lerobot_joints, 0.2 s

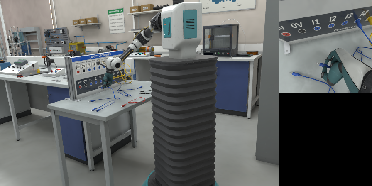R joints -36 73 90 59 -38 119, 312 -593 847, 42 45 -78, -10 -84 -54, 1, tips 18 34 106, 19 56 108, 7 45 62, -10 43 56, -22 42 51. Torso joints 432. Base. Camera 807 1181 1256, -40 -88 -25, -90 43 -6
{"j1.pos": -36.0, "j2.pos": 72.9, "j3.pos": 90.3, "j4.pos": 58.7, "j5.pos": -38.3, "j6.pos": 119.0, "grip.pos": 1, "thumb_x.pos": 18.3, "thumb_y.pos": 34.4, "thumb_z.pos": 106.1, "index_x.pos": 19.3, "index_y.pos": 56.0, "index_z.pos": 107.7, "middle_x.pos": 6.6, "middle_y.pos": 45.4, "middle_z.pos": 62.4, "ring_x.pos": -9.9, "ring_y.pos": 42.8, "ring_z.pos": 55.7, "little_x.pos": -21.9, "little_y.pos": 41.9, "little_z.pos": 51.1, "t1.pos": 431.8, "forward.pos": 0.0, "left.pos": 0.0, "turn_left.pos": 0.0}

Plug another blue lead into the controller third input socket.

{"j1.pos": -36.9, "j2.pos": 72.7, "j3.pos": 92.4, "j4.pos": 45.6, "j5.pos": -44.8, "j6.pos": 135.3, "grip.pos": 0, "thumb_x.pos": 18.6, "thumb_y.pos": 38.9, "thumb_z.pos": 103.9, "index_x.pos": 20.0, "index_y.pos": 51.1, "index_z.pos": 104.8, "middle_x.pos": 6.7, "middle_y.pos": 45.5, "middle_z.pos": 62.4, "ring_x.pos": -10.1, "ring_y.pos": 42.5, "ring_z.pos": 55.8, "little_x.pos": -21.6, "little_y.pos": 41.9, "little_z.pos": 51.2, "t1.pos": 431.8, "forward.pos": 0.2, "left.pos": 0.0, "turn_left.pos": 0.0}
